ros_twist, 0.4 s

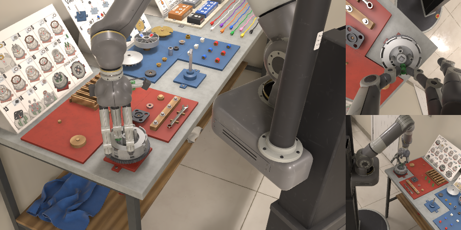R 386 310 113, -6 2 -100, -90 42 7, 10, tips 0 -18 176, 30 95 176, 0 16 178, -30 95 176. Base. Camera -438 689 862, 65 -45 -61, -57 -82 1

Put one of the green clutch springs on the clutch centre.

twist: {linear: {x: 0.000, y: 0.000, z: -0.024}, angular: {x: 0.00, y: 0.00, z: 0.00}}
gripper: {position: 0.000}
thumb: {thumb_x: 0.000, thumb_y: 0.000, thumb_z: 0.000}
index: {index_x: 0.000, index_y: 0.000, index_z: 0.000}
middle: {middle_x: 0.000, middle_y: 0.000, middle_z: 0.000}
ring: {ring_x: 0.000, ring_y: 0.000, ring_z: 0.000}
cmd_vel: {linear: {x: 0.000, y: 0.000}, angular: {z: 0.000}}
